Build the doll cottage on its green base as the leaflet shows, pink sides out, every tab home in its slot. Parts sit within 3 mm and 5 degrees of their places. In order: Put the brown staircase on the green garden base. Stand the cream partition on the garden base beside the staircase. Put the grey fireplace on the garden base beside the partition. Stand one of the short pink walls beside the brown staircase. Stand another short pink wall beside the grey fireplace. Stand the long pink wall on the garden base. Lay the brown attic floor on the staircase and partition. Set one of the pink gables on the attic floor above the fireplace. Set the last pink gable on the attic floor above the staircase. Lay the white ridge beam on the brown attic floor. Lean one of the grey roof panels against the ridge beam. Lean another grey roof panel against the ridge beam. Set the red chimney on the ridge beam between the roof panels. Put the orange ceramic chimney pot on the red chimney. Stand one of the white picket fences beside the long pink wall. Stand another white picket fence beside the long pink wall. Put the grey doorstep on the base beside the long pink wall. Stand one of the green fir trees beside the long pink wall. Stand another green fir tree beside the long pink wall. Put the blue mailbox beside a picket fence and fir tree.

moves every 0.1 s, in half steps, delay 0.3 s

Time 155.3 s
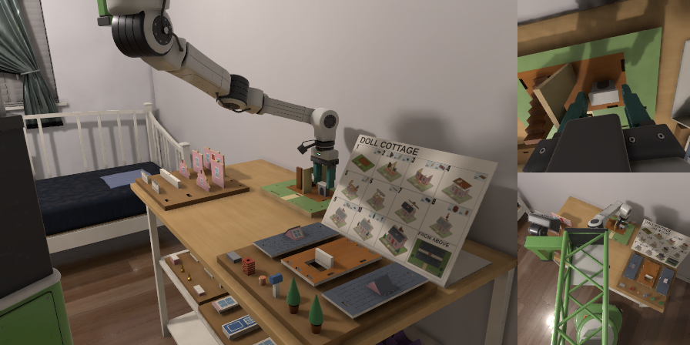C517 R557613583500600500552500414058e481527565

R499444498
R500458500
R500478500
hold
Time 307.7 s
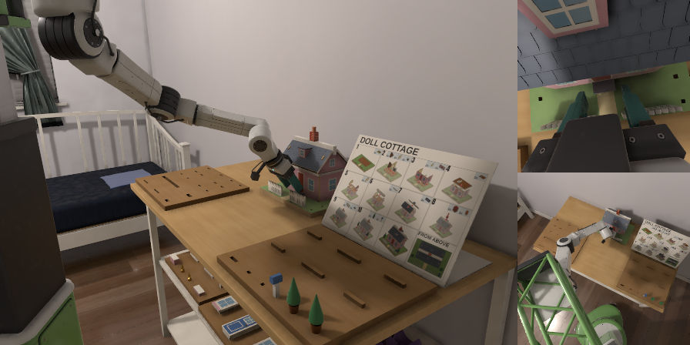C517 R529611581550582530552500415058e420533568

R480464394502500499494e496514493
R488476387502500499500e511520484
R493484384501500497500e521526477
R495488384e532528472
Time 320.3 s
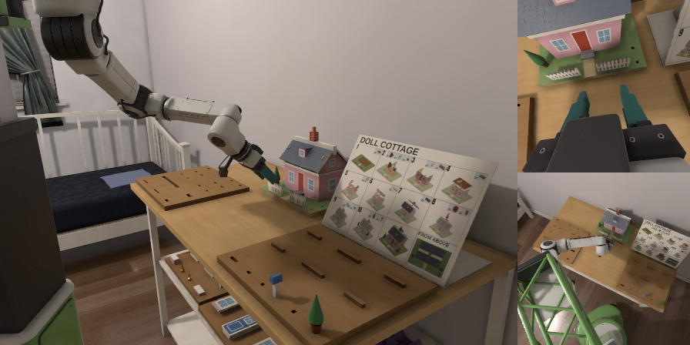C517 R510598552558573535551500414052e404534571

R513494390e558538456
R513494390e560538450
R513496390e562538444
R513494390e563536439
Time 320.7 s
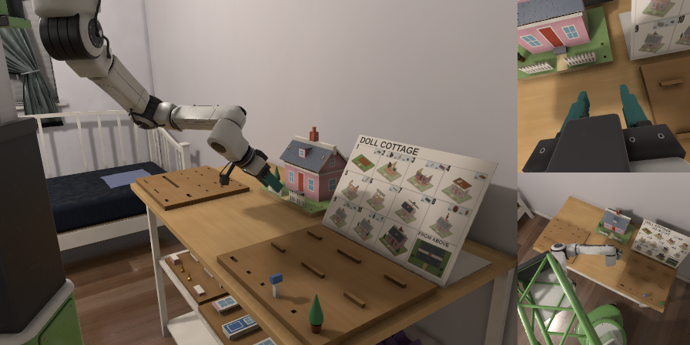C517 R512597531558573535551500414052e413541565

R513494390500498500500e562532434
R513494390e563528427
R513494390e561526424
R513494390e559522422
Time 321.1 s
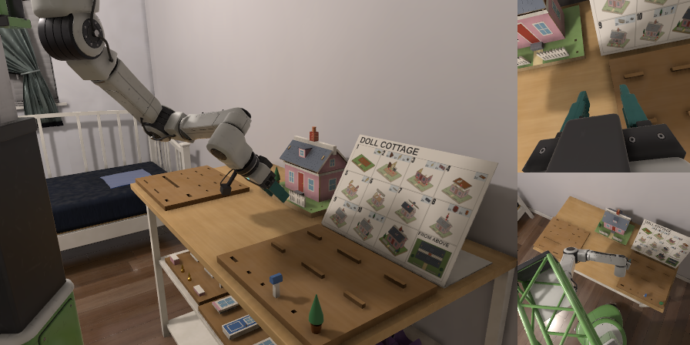C517 R515595507558573535552500414052e426549554

R513494390e557516419
R513494390e555510415
R513494390e553506412
R513494390e552500410
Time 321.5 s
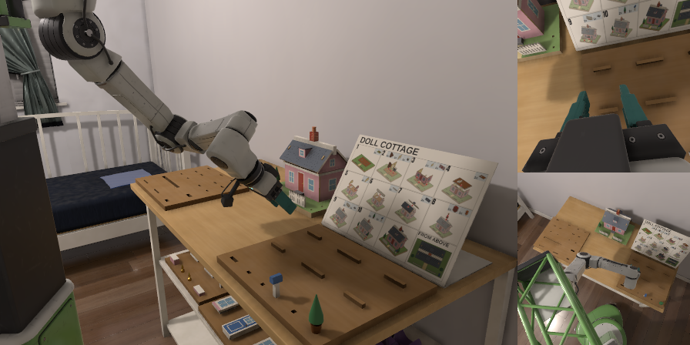C517 R518594481558574535553500415052e442555533

R513492390e551494408
R513492390e548488408
R513494390e544482406
R513494390e539478402
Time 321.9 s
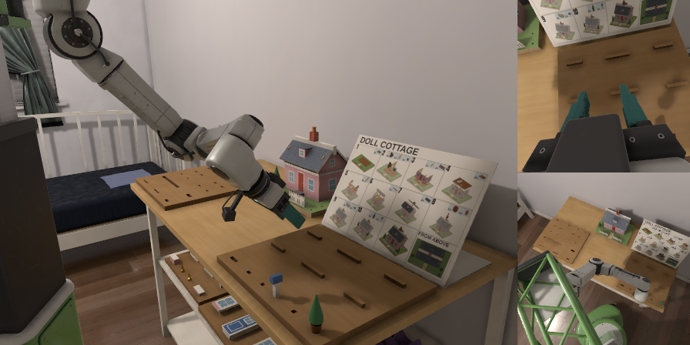C517 R521593457558574536553500415052e453555513

R513496390e534474400
R513502390e527470397
R513510390e521468394
R513526394
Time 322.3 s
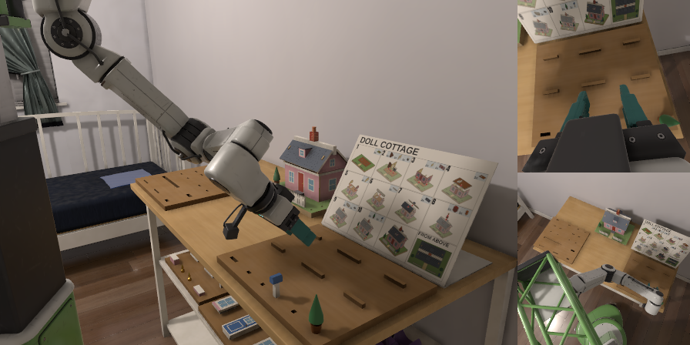C517 R523592433558573536553500415052e462550492

R513540404
R510550430
R507554455
R505548478
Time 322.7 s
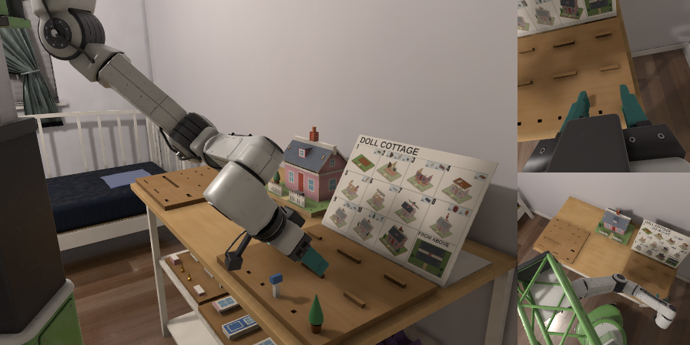C517 R526597411558573536553500415052e464544469

R503534493
R503516501
hold
hold
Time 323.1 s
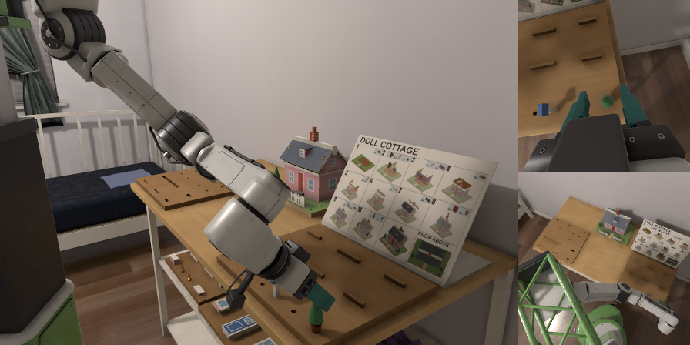C517 R527606405558573536553500415052e462542459

hold
R500514500
R500528500502500499500
R500538500
R500540500500500500490
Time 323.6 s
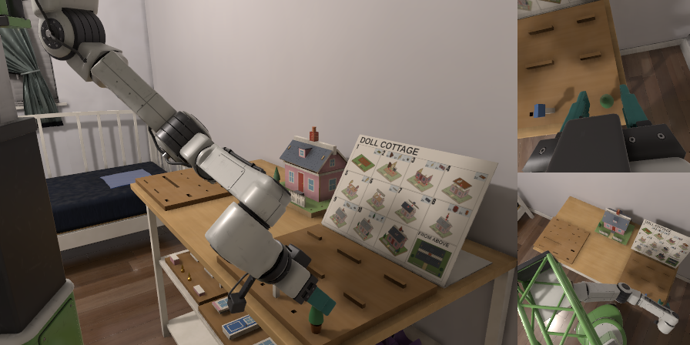C517 R527608405558573535552500415052e461542459

R500536500
R500528500
R500516500
hold
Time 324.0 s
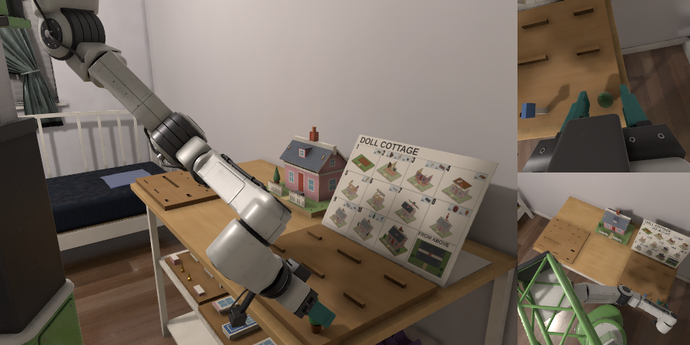C517 R527616405558573536552500415052e458542454

hold
R501500502500500500460
R500500500500500500460
R500500500500500500467
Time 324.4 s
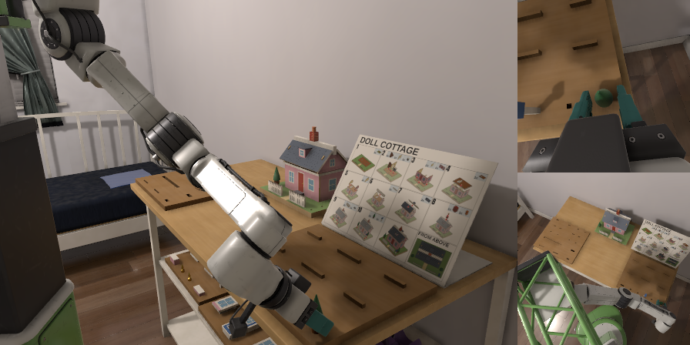C517 R527619405558573536552500415042e458542453

hold
hold
hold
hold
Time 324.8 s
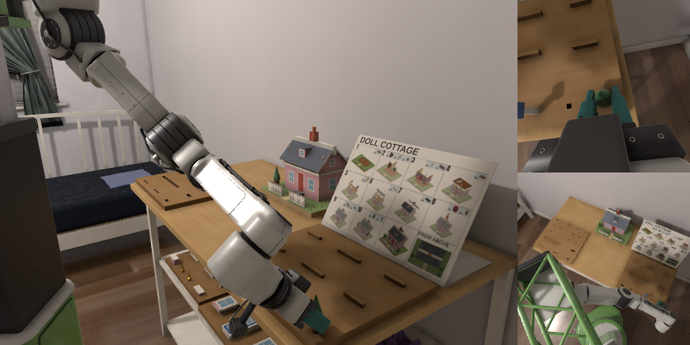C517 R527619405558573536552500415026e458542453

hold
R500482500
R500466504
R504458526e519510552
R507458552
R511466581
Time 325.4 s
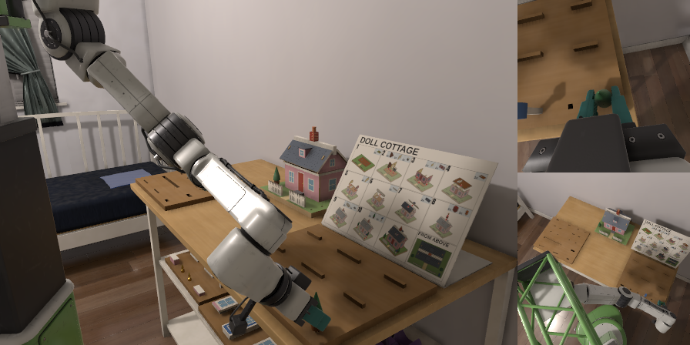C517 R527615405558573535552500415026e459543456

R511476600
R513484610
R514490615e489528606
R515496616e484522602
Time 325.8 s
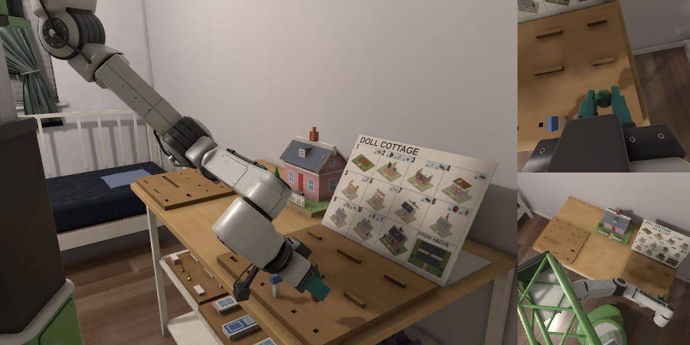C517 R529608421558573535552500415026e461549476

R515498614e477520595
R514498612e470518588
R515498614e466514585
R514498615e464510582
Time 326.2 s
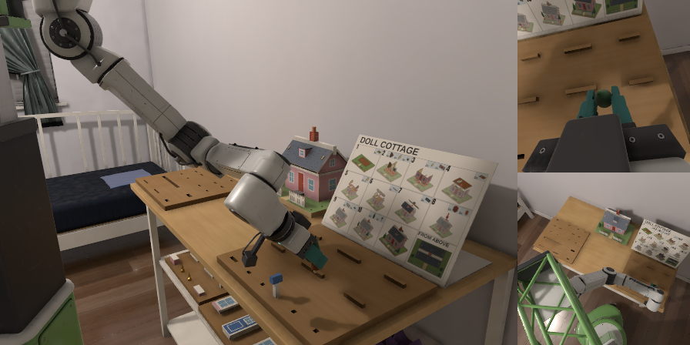C517 R532607445558573535552500415026e458554498

R515498614e464506577
R515498614e464502575
R514498615e464500570
R514498615e465496567
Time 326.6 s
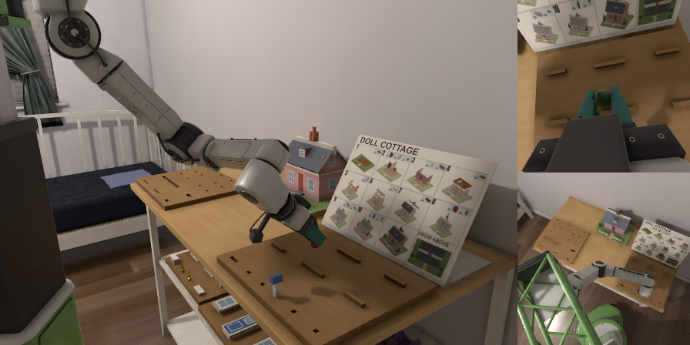C517 R535606466558573535552500415026e452556512

R514498612e466492562
R515498614e467488559
R515498614e469486555
R514498615e470484554
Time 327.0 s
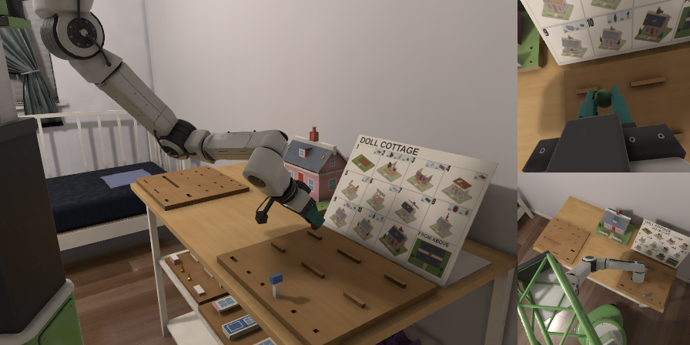C517 R538606491558573536552500415026e444556527

R514498612e473482550
R514500612e477480546
R517502612e482478542
R520504613500502500500e489476538
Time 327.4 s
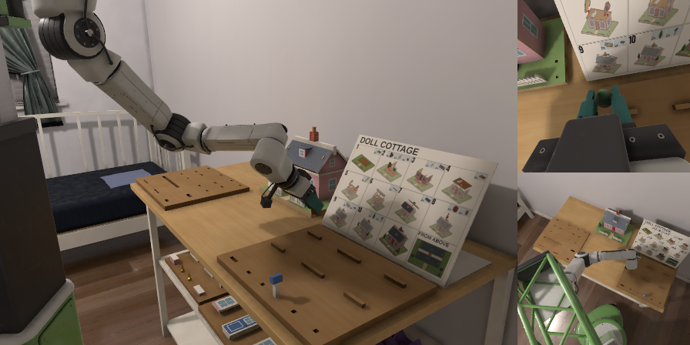C517 R541606515558573536552500415026e438553539

R521508612e494474532
R527516602e507476522
R531526587e520478509
R532532558
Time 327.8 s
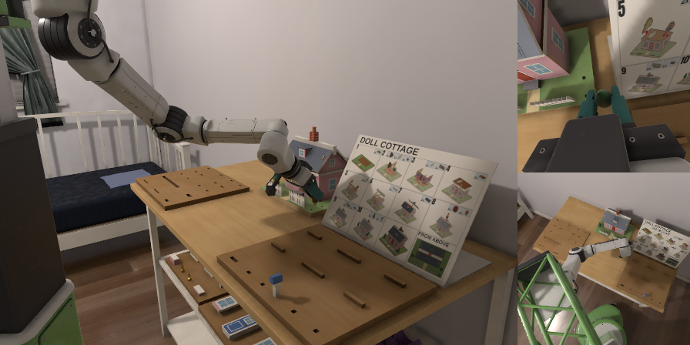C517 R545607540558573535552500414026e434549548

R528532529
R518520510
hold
R499500498
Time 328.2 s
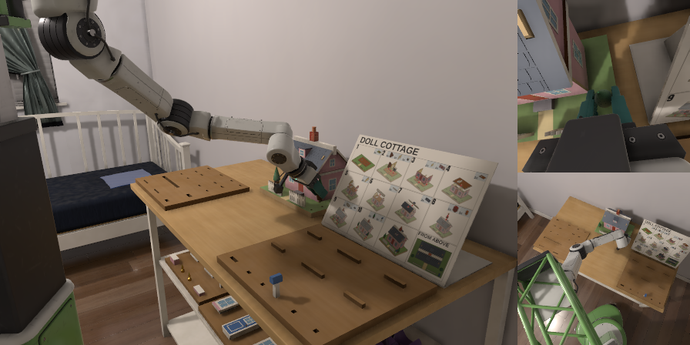C517 R552614556558573535551500414026e440544549

hold
hold
hold
R502500499
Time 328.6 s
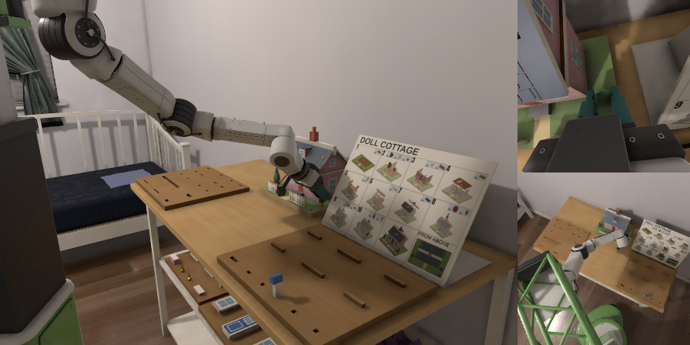C517 R553615557559573535551500414026e441544549

R502502499
R500508500
R500514500
R500518500
R500518500
hold
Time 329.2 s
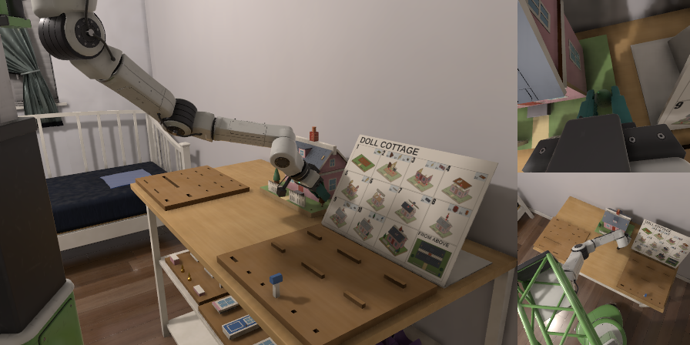C517 R553616556558573535551500414026e441544548

R499504498
hold
hold
R500502500498500501518
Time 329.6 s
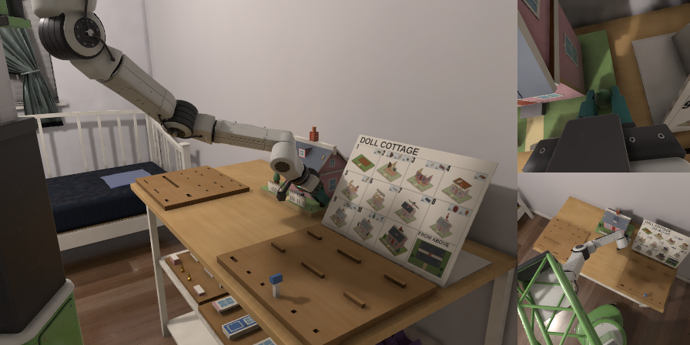C517 R553619557559573535552500414026e442545547

hold
hold
hold
hold
hold
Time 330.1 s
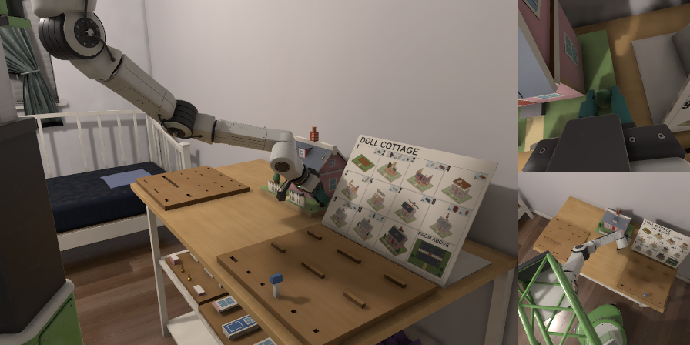C517 R553619557559573535552500414027e442545547

hold
hold
R487484491
R474468481
R460452471e455508526
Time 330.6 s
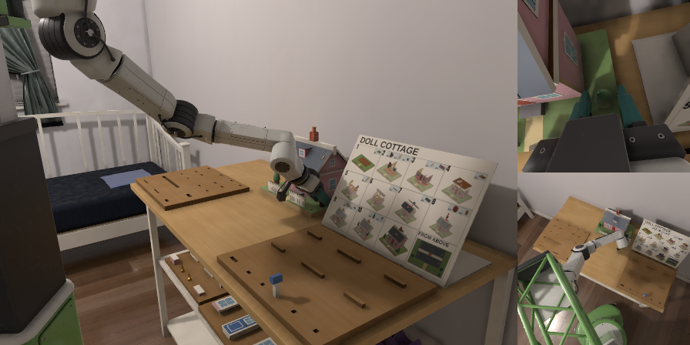C517 R553619557558573535552500414044e442545547

R453446459499500503500e455506526
R448448441497500507500e463506516
R448456422495498510500e477508505
R454466409493498511500e491510494
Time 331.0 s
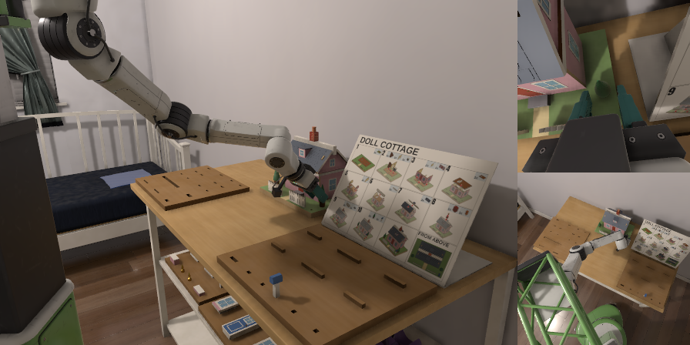C517 R547611552558573535551500414044e433547551

R459476403493500511494e505512485
R463484398493500511500e514512477
R466490394493500511500e522514472
R470496393493500511500e528514466
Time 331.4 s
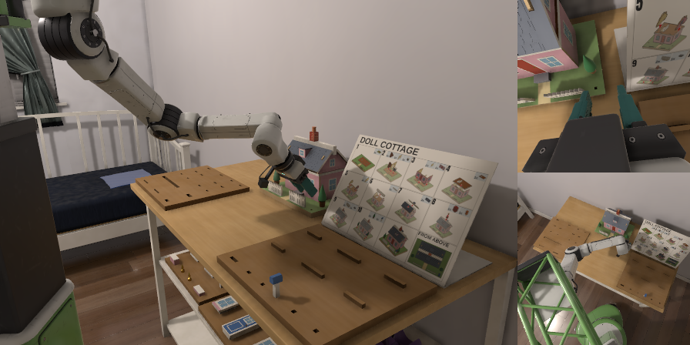C517 R537603535553578532552500415044e430549551

R472498392493500511500e532514461
R473498394495500510500e534512457
R473498394495500510500e535512454
R473500394493500511500e535510451
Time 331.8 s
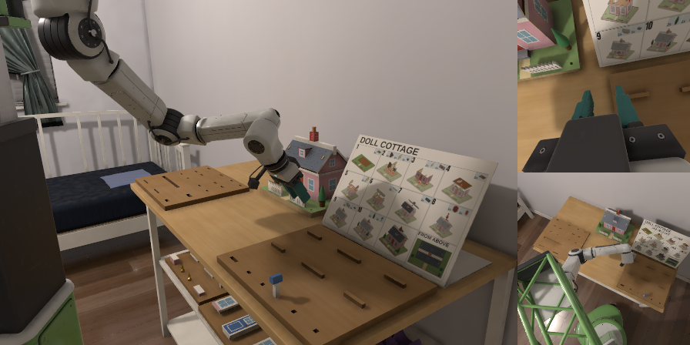C517 R529601512547584528552500415038e435552544

R473500394493500511500e536510449
R473498394495500510500e536508444
R473498394495500510500e536506441
R473498394494500509500e535504440
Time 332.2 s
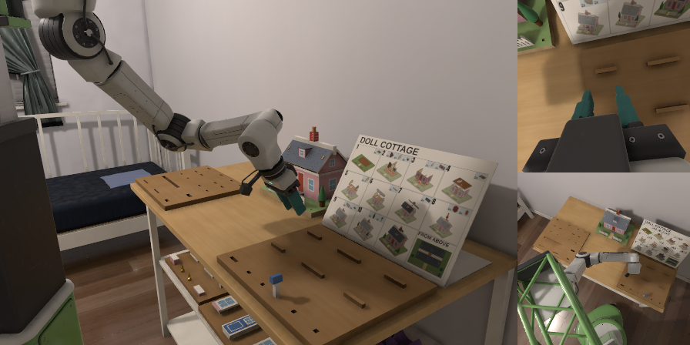C517 R524600490540589524552500415038e442554534

R473500394492500510500e533504436
R473502394493500511500e531502433
R471504395493500511500e530498431
R472506397494500509500e527496431
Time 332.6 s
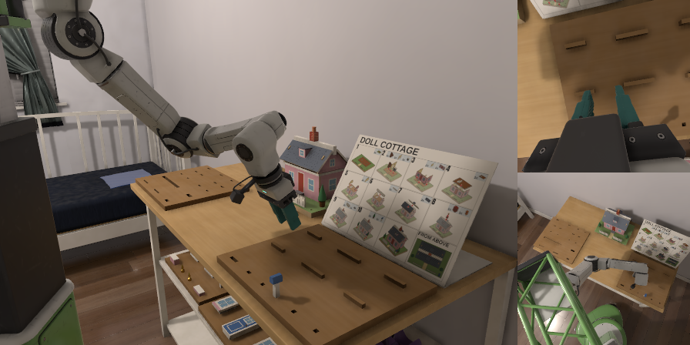C517 R518600467533592520552500415038e450555520

R474510400494500509500e524496433
R479518414495500508500
R484524434496500505500
R489524460
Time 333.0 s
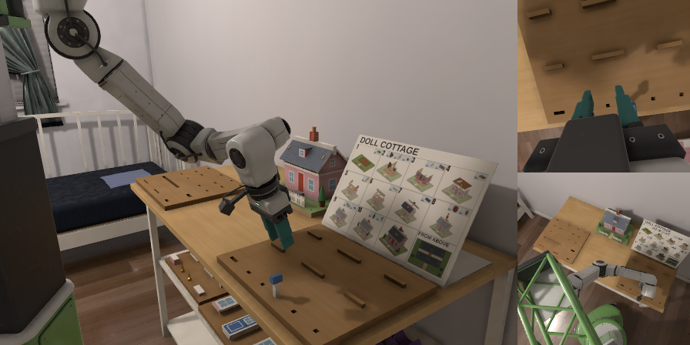C517 R512601444526595516553500415038e456554505

R493522481
R498512494
R502504499498500501500
hold
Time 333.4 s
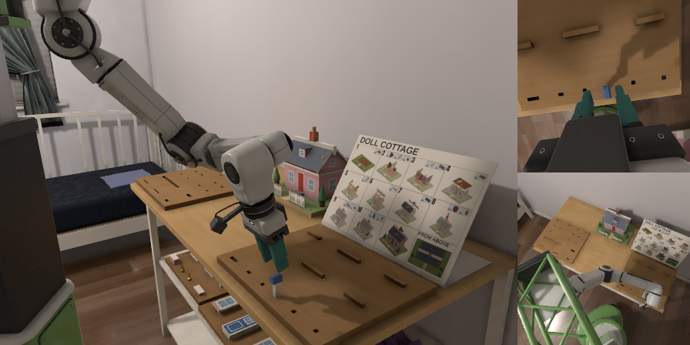C517 R508606432522596514553501415038e457555498

hold
R500516500
R500534500500502500490
R499540498
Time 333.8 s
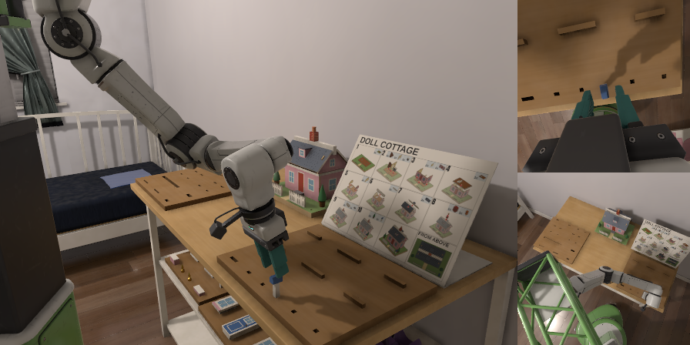C517 R508607432522597514553500415038e457555498

R498534501
R498520501
hold
R502500499
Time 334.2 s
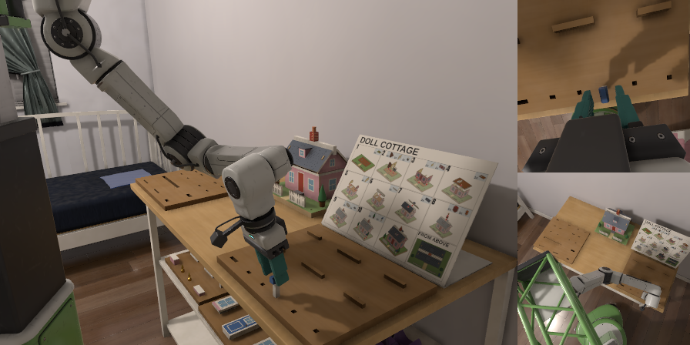C517 R508614432522597514552500415033e454557497

R502500499500500500472
hold
hold
hold
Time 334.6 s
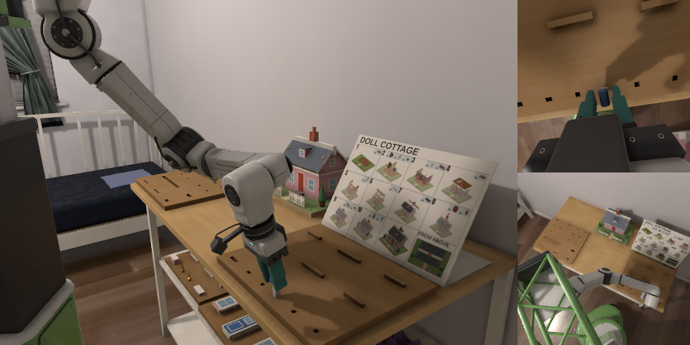C517 R508616432522597513552500415024e454557497

hold
hold
R498484501
R500468504
R507458522e509490522
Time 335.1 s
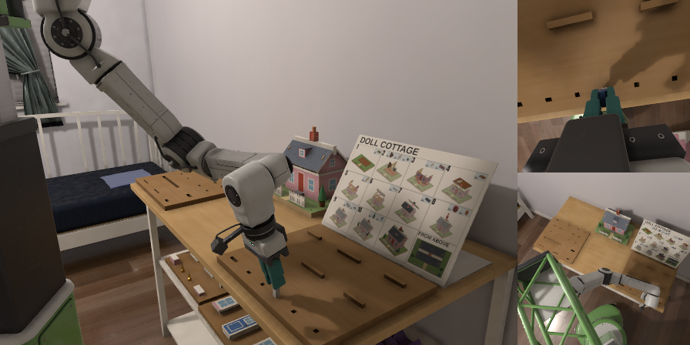C517 R508616432522597514552500415013e454557497

R513458546e506492539
R521466574e495496555
R526476593e486500563
R529484602e481500567
